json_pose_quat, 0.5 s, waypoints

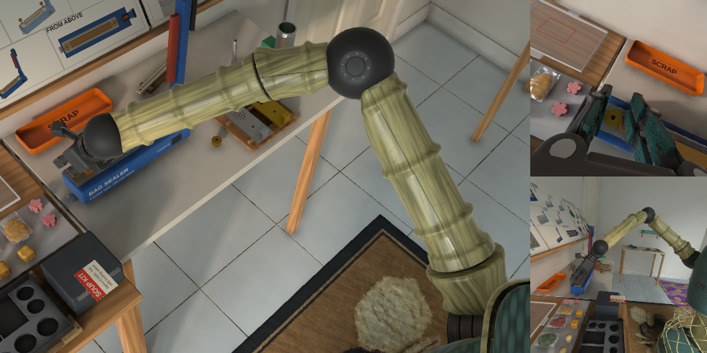R 973 -161 106, 57 -5 -82, -8 -100 1, 32. Base. Camera 307 359 1172, 22 -55 -81, -86 -50 10
{"arm": {"position": [0.973, -0.161, 0.106], "rotation": [0.015, 0.953, -0.037, 0.301], "gripper": 0.032}, "base": [0.000, 0.000, 0.000]}

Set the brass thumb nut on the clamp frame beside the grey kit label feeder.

{"arm": {"position": [0.974, -0.161, 0.106], "rotation": [0.008, 0.953, -0.021, 0.301], "gripper": 0.000}, "base": [0.000, 0.000, 0.001]}
